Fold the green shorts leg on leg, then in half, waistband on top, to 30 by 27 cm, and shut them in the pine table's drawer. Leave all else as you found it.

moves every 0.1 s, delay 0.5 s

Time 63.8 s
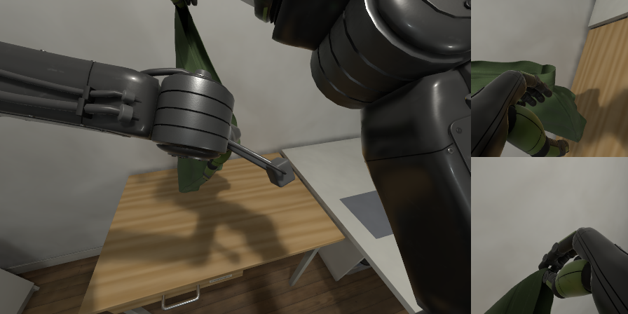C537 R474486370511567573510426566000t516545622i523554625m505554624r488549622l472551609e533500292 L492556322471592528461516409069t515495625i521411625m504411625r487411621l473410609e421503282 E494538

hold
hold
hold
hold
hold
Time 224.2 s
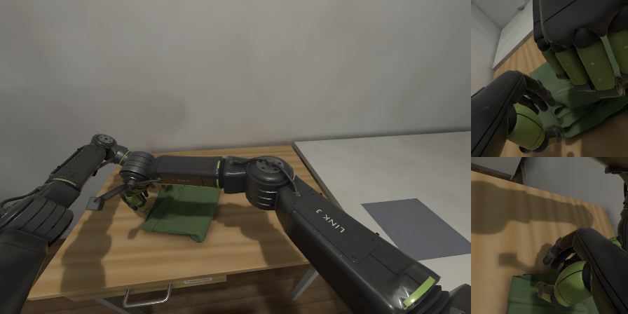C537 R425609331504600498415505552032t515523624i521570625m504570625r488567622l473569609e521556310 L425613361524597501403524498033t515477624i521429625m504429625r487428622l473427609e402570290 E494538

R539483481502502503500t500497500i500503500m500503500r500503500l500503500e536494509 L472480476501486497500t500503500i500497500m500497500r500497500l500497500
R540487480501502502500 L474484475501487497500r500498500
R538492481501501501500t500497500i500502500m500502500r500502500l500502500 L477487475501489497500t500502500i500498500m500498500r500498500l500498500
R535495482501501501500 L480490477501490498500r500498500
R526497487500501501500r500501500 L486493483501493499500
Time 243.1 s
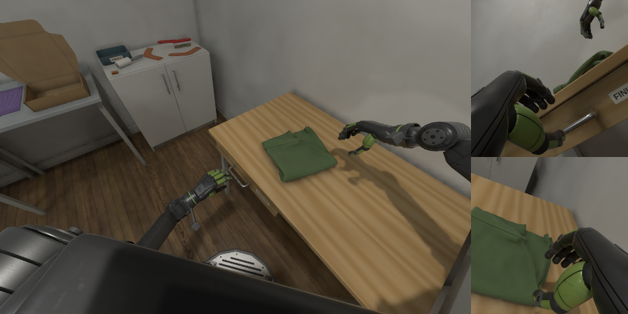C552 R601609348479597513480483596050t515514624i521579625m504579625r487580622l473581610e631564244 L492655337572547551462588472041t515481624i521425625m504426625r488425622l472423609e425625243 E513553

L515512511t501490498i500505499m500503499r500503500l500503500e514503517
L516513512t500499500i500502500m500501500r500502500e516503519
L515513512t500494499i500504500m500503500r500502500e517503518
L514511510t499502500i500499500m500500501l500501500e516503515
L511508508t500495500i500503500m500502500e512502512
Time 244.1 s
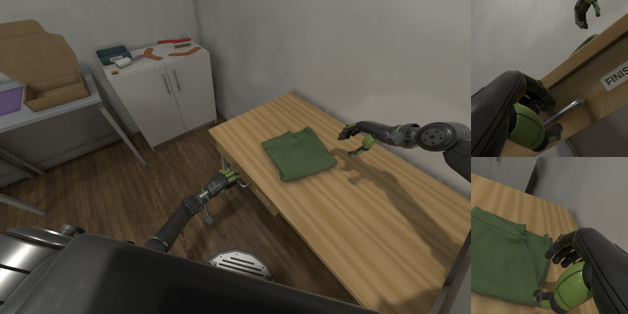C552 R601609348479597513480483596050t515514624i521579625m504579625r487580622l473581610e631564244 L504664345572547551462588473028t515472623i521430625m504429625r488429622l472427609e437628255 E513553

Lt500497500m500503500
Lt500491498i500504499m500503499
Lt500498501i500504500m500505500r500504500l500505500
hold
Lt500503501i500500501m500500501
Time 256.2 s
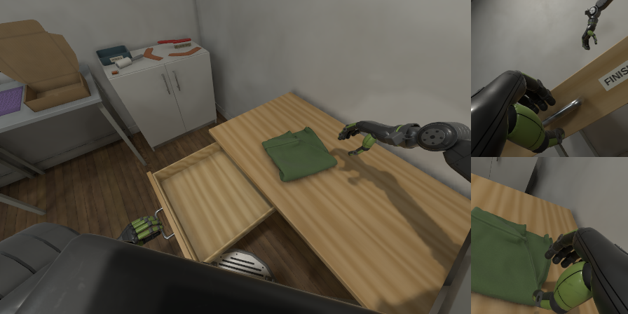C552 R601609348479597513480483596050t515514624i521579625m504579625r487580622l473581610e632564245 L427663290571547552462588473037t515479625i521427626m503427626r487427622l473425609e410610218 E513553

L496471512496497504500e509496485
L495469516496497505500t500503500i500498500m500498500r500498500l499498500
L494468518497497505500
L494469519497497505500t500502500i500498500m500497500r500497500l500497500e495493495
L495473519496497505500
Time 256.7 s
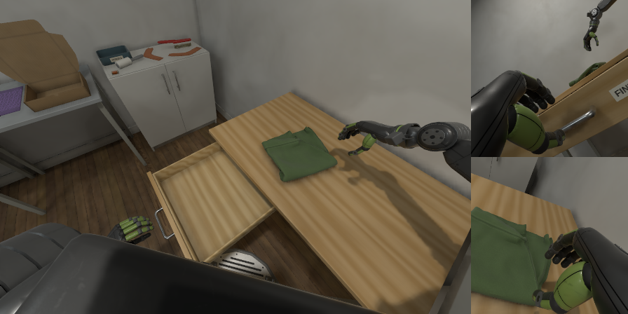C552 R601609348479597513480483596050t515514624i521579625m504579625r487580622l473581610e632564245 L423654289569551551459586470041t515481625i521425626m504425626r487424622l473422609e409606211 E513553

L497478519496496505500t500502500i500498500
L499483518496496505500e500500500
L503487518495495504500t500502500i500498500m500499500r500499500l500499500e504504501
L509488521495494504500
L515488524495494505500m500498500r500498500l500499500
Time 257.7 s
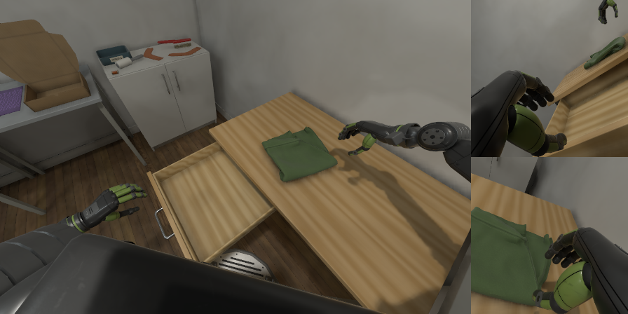C552 R601609348479597513480483596050t515514624i521579625m504579625r487580622l473581610e632564245 L421631308551571549450571450052t515487625i521420626m504420626r487420622l473417609e406601207 E513553

L533493529495494504500t500502500m500498500r500498500e458475542
L530494524496495503500e471485540
L526495519497496503500e499513528
L524495519497496503500t500501500i500499500l500499500e521536521
L529496521496495504500e534548526
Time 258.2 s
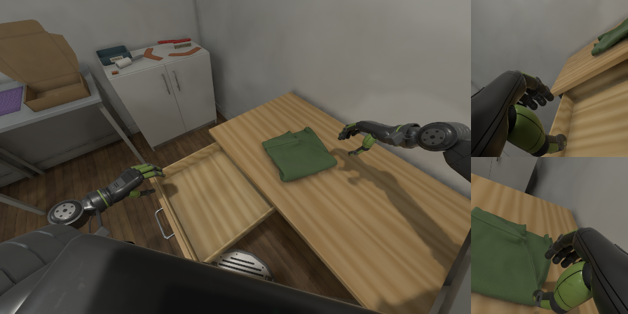C552 R601609348479597513480483596050t515514624i521579625m504579625r487580622l473581610e632564245 L436626325539580545450560437055t515488625i521418626m504418626r487418622l473415609e393595218 E513553

L534496525495494505500t500501500i500498500m500499500r500499500l500499500e542550537
L537496526494493505500e545545542
L537496523494492504500t500502500m500498500r500498500l500499500e544535542
L536497518495492502500e544527536
L536497514496493501500i500499500r500498500l500499500e545522529
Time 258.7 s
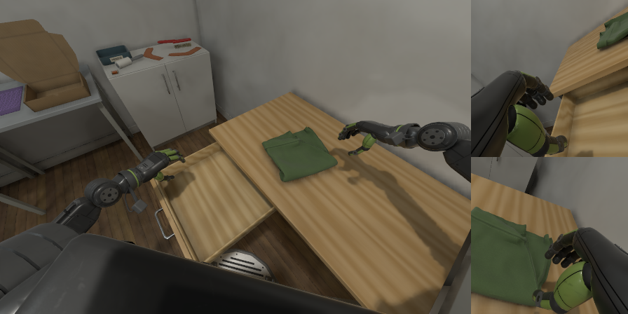C552 R601609348479597513480483596050t515514624i521579625m504579625r487580622l473581610e632564244 L451624337530586541452551429058t515490625i521417626m504417626r487416622l473414609e394604234 E513553

L538497510496493500500
L539497508496493500500t500501500i500498500m500499500l500499500
L540498505496493499500
L541498503496493499500t500502500m500498500r500499500l500499500e534504521
L542498501496494499500e523499525
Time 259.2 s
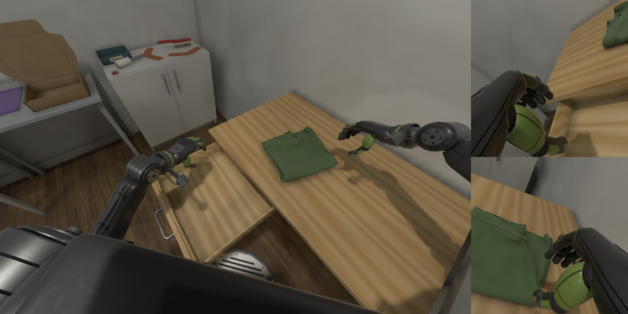C552 R601609348479597513480483596050t515514624i521579625m504579625r487580622l473581610e632564244 L471623348520592535459540418061t515491625i521415626m504415626r487415622l473412609e418622254 E513553

L541498500497494500500i500499500r500498500l500499500e519497527
L540498499497494499500e520495527
L540498498496494499500t500501500i500498500m500499500l500499500e521493527
L540498497496494499500e522491527
Ri500501500m500501500r500501500l500501500 L539498496496494499500t500502500m500498500r501499500l499498499e522489527
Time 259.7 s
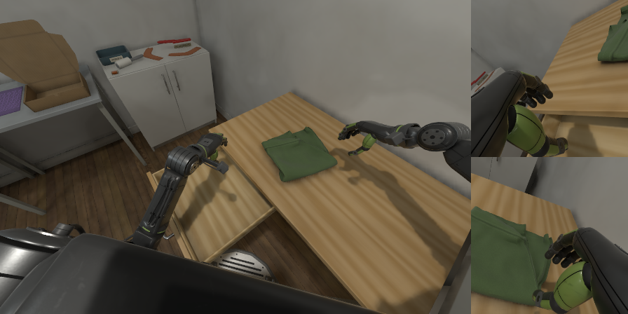C552 R601609348479597513480483596050t515514624i521579625m504579625r487580622l473581610e631564244 L493622352516594529470533410064t515493625i521414626m504413626r487413622l473411609e438626267 E513553

R498501500 L537499496496494499500e521488527
R498504501t500498500i500502500m500502500r500502500l500502500 L535498496497494499500i500499500r500499500e522486526
R498507501499499500500 L533499496497494499500l500501500e521485525
R498507502t500497500i500503500m500502500r500502500l500502500 L532499496497495499500l501502501e524486519
R498509502500499500500 L530500495497495499500e527489511
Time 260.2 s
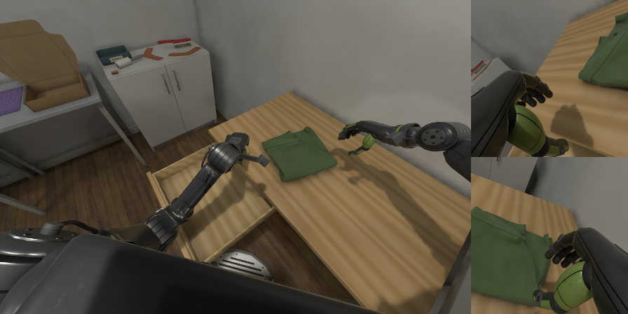C552 R601609348479597513480483596050t515514624i521579625m504579625r487580622l473581610e631564244 L515622351514596524481527405067t515494625i521412626m504412626r487412622l473410609e450622281 E513553

R497510502500498500500t500497500i500503500m500503500r500503500l500503500 L529500494497495498500l500501500e524488510
R497511502499498499500 L528501494498495498500l500498499e521487512
R497511503t500497500i500503500m500503500r500503500l500502500 L527501494499495498500e520487511
R497511503499499500500m500502500r500502500l500502500 L525503492499496498500l500500501e519488509
R498511503499498500500t500497500i500503500m500503500r500503500 L524503492498496498500l500501501e519487507
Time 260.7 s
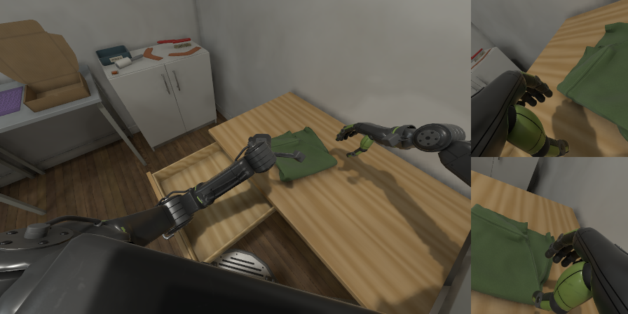C552 R600612348479597512479484596055t515512624i521582625m504582625r487582622l472584610e630566246 L534622348512597520492521403069t514495625i521411626m504411626r487411622l473410609e462615291 E513553

R498511503l500502499 L523503492498496498500l499500500e519487506
R497511503500499499500t500497500i500502500m500503500r500503500 L522503492499496498500l500499500e518487506
R497510502500499499500i500502500l500502499 L520503492499496498500e517487506
R498508502500499500500t500497500i500502500m500502500r500502500l500504499 L519503492499496498500e517487505
R498507501500499500500 L518503492499497498500e516486504
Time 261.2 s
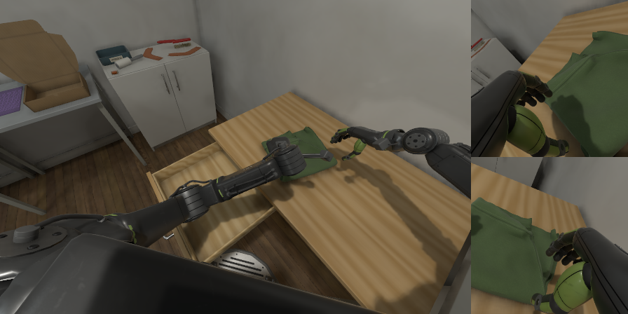C552 R600619350479597510476485596062t515509624i521585625m504585625r487586622l472588609e629569249 L548623345514597518502518402069t514495625i521411626m504411626r487411622l473409609e472608296 E513553

R498505501500499500500 L516502493499497499500e515487503
R499503501 L510500496e511491502
Le505496501
hold
R498498499 L498499499
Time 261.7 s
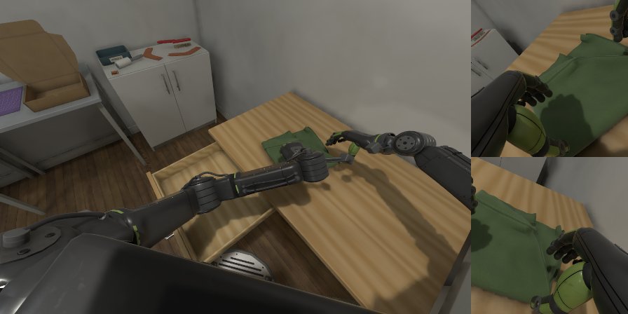C552 R599625352479597509474486595068t515505624i521588625m504588625r487589622l473587610e627571251 L559625341515597517509515402069t514495625i521411626m504411626r487411622l473410609e480603299 E513553

hold
R499501498499500500500 L498502498499500500500
R498505496 L498505497e499499502
R497509496499500499500 L498508496499499499500e499498503
R497511495499499499500 L498510496499499499500e499498503
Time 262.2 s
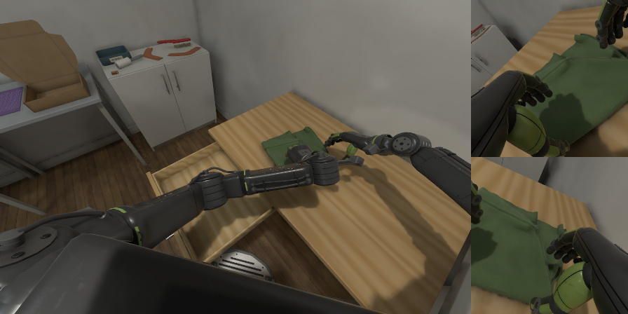C552 R599627352479597508473486595070t515504624i521589625m504589625r487589622l473591609e626572252 L564626340515597516512514402069t514495625i521411626m504411626r487411622l473410609e483599300 E513553

R497512496499499499500 L498511496498499500500e499497503
R498513496499500499500 L498512496498499500500e499496504
R498514497498500500500 L499513497e499495505
R498514498498500500500 L499514498499499499500e500494506
R498513499 L498513499e500495505
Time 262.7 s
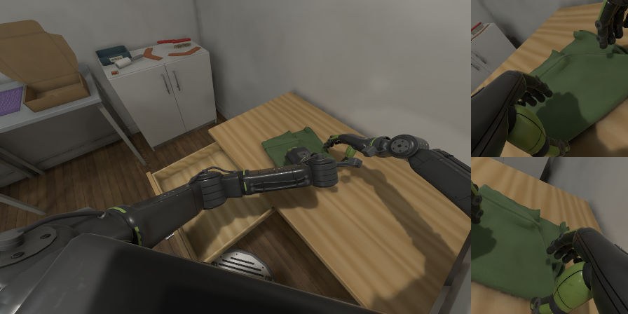C552 R598630351480598507473488595070t515504624i521589625m504589625r487589622l473591609e626573252 L564630338516598515513513402069t514495625i521411626m504411626r487411622l473410609e482599301 E513553

R499512499 L498511499499500500500e501497503
R499511498 L499510499e501498501
R499509499 L499508499e502497501
R499504500 L499504499e501497501
R499501499
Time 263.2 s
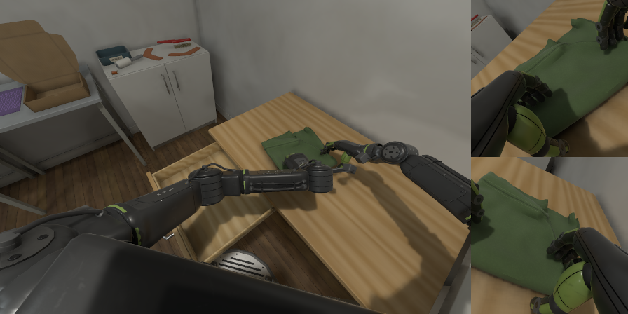C552 R598637350480598504472490595070t515504624i521589625m504589625r487589622l473591609e625575252 L564637337516598513515510402069t514495625i521411626m504411626r487411622l473410609e482597303 E513553

hold
hold
R499501500
R499502500
Lr501499500
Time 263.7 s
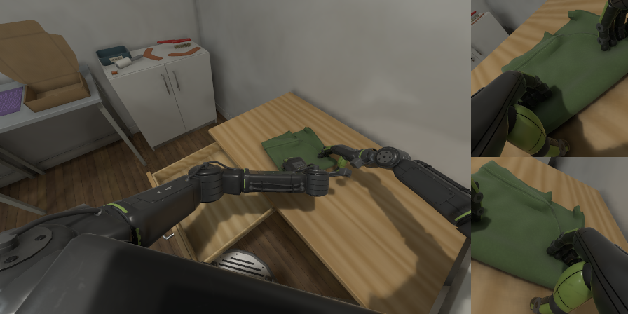C552 R598643350480598504472490595070t515504624i521589625m504589625r487590622l473591609e624578253 L564642337516598512515510402070t514495625i521411626m504411626r487410622l473410609e482596304 E513553

Rm500501501 Lm500500499
Rr500501500
hold
Ll499498499
Lr499500500
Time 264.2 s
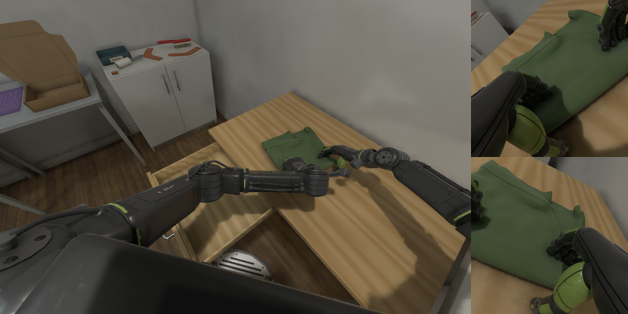C552 R598643350480598505472490595070t515504624i521589625m504589625r487590622l473591609e624578253 L564642337516598512515510402070t514495625i521411626m504411625r488410621l473410609e482596304 E513553

Lm500500501
Rm499502501 Ll498496499
hold
Rt500503500i500498500m499499500r500497500l500499500 Lt501498500i500502500m500502501r500503500l499499500
R498501500t501506500i500497500m500499500r500493500l500494501 L499500501t501496500i500501500m500502500r500506500l500505501
R498501501t500503500i500497500m500498500r500498500l500497500 L499500502t500499500m500502500r500503500l501504501e501496503
R498501502t500507500i500495500m500498500r500494500l499497499 L499501502t500497500i500503500m500504500r500504500l500503500e501494505
Rt500502500i500497500m500498500r500498500l499502499 L498501502t500497500m500505500r500505500l500504500e500494505
R498501501500500500500t500505500i500497500r500494500l499498499 L498500502500500500500i500503500e500496503
R498501502t501513499i500493500m500496500r500494500l499497499 L498501502t500497500i500504500m500505500r500505500l500505500
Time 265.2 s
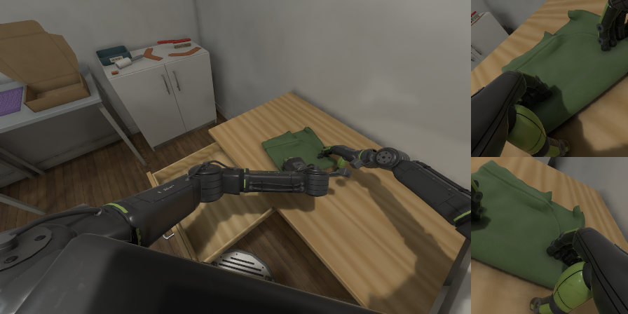C552 R598643350480598505472490595068t515505624i521588625m504588625r487589622l473589609e624578253 L564642337516598512515510402068t515495625i521411626m504411625r488410621l472408608e482596304 E513553

R498501502500500500500t500503500i500496500m500495501r500496500l500498499 L499501501501500500500t500497500r500504500
R498500502501500500500t500502500m500499501r500495500l500497500 L499500502t500497500i500504500m500505501r500505500l500504500
R498501501t500510499i500493500m500496501r500494500l500496500 L499500501t500496500i500504500
R498501501t501523495i499487498m500494499 L499500501500499500500t500496500i500505500m500505501r500505500l500505500
R498501502501500500500t502530492i499483497m500492499r500496500l500496500 L498501502501499500500t500496500i500505500m500504500
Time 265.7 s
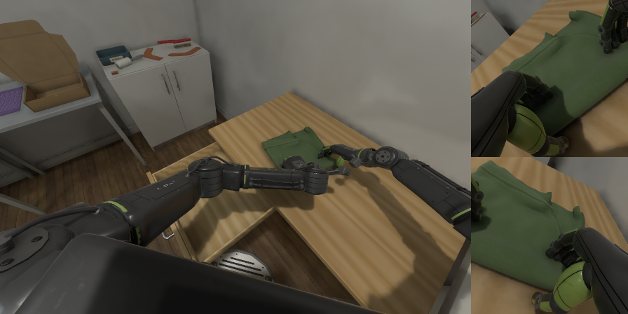C552 R598643351480598505472489595058t515511624i521583625m504585625r487584622l473584610e623579254 L563641339515598513515511402060t515491625i521415626m504417625r488416621l473415609e482593306 E513553

R498501502t502524493i499485497m500490499r500494500l500495500 L499501502t500496500i500505500m500506500r500505500l500505500
R498501501501501501500t501513496m500491499r500493500l500493500 L498501502501500500500t500496500i500506500r499505500
R498501501t500503500i500494499r500493500l500493500 L499501501502500500500t500495500m500503500
R498501500501500500500t499498502i500496500m500497501r500493500l500494500 L499501500t500499500i500502500m500501500r500503500l500502500
Rt499494503i500498500l500495500 Lt500489498i500506499m500504499r500507500l500507500
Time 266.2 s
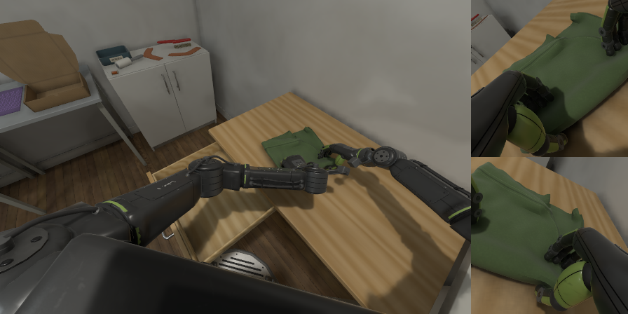C552 R597643353480598507472488595034t516526623i521573625m505578625r487576622l472578609e623579255 L563641340515598515515512402049t515486625i521421626m504422626r488422621l473420609e482593306 E513553

Rt499493503i500499501r500495499 Lt501480495i500512497m500507498r500508500
Rr500495499l500497500 Ll500506500
Rt500496502 Lt500492498i500505499r500506500l500504500
R499501499t500498501l500498500 Lt500500501m500502501r500506500l499504500
Rm499499501r501497500 Lt499502502m500502501
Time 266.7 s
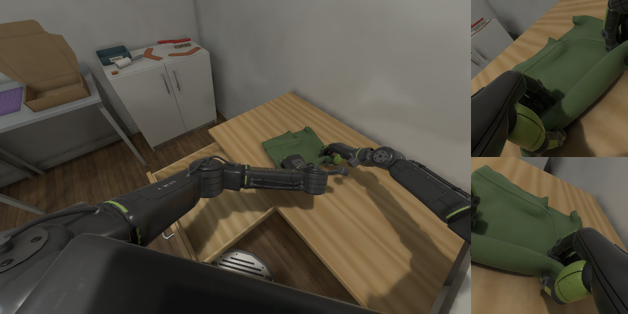C552 R597643354479597510473484595012t516540621i520564624m505568624r487568622l472568609e622580255 L563641342515597518515516402038t515481625i521428626m504428625r488427621l473426609e482593306 E513553

Rr501497500l500498500 L498501499t499503502i500500501r500502499l500503500
Li500501501m500502500r500503499l500503500
Rr500497499 Lm500502500r500502499l500503500
Rt500499500 Lm500503500r500501500l500503500
Li500501500l500503500
hold
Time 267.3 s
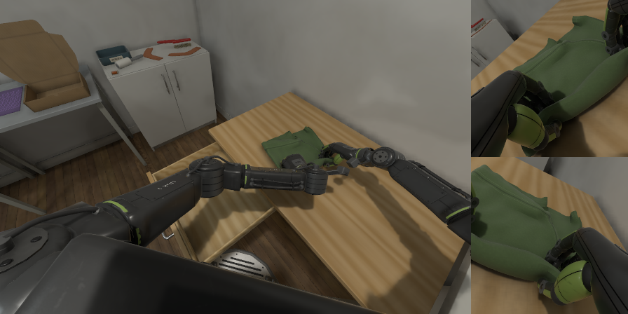C552 R597643354479597510473484595019t515532624i520564625m504567625r488563622l472563609e622580255 L563641342515597518515516402018t516469623i521437624m504435625r487434622l473436609e482593306 E513553

Ll500502500
Ri501500500 Lt499500500m500502500
R499502500500501500500i501501500r500499500l500501500 L499502499500500500500t500501500i500499500m500501500r500499500l500499500
R499501501502501501500i500499500m500497500r500501500l500503500 L498502500501499500500i500498500m500499500l500495500
R499501502503501501500t500506499i500498500m500499500r500499500l500501500 L498502501502499500500t500502500i500496500m500498500l500493500
R498501502503501501500t501515496i500494498m500498499l500499500 L498502502503499500500t499498500i500500501m500501500r500502500l500496500
R498501502503501501500t502525491i500489496m500495498r500498500 L498501503504499500500t500494499i500502500r500507500l500503500
R498501502503500501500t503527488i499486495m500494498l500498500 L498501503505499500500t501485496i500508498m500503499
R498501501504500501500t503522490 L498501503506499501500t502475491i499513495m500506498r500505500l500505500
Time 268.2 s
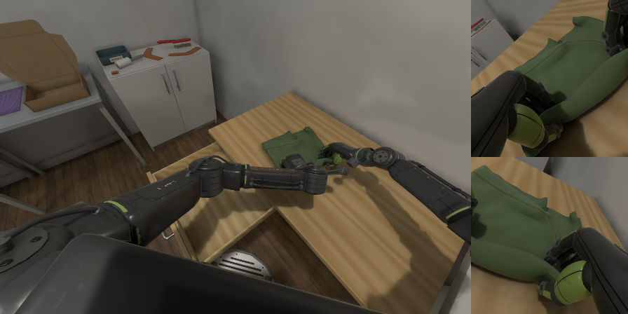C552 R596643354479597511473484595020t515530624i521564625m504566625r487562622l472563609e622580255 L563641342515597518515516402018t515471624i521438625m504436625r487434622l473440609e482593306 E513553

R498501501504501501500m500495499 L498502502506499501500t503473489i499514495m500507498r500503500
Rr500499500l500499500 L498502501505499501500
R499501500501500500500t503520491i500485495m500494498r500498500 Li500513495r500503500l499501500
Rl500498500 Lt502481492l499502500
R498501500t503521491r500498500 Lt502480491i499514495m500506498r500504500
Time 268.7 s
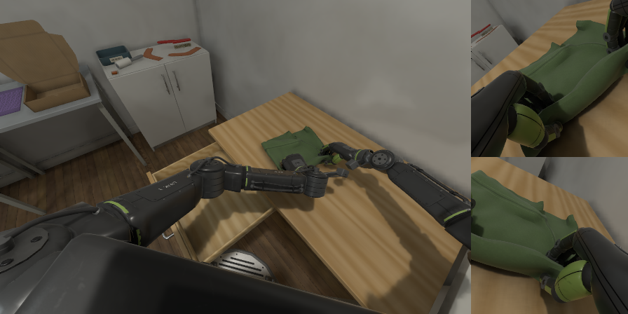C552 R596643356476596517475477594006t516541621i521561624m504562623r487561622l472562609e622583253 L563641344514596526517524404010t516465623i521440624m504439624r488439622l473438609e483593306 E513553

Lt502479491i499515495l500502500
Rr500498499 Lt502478490
Ri498484494m501493498 Li499516494m501506498r501506497
Lm501507498l500502500
Rt503521490l500499500
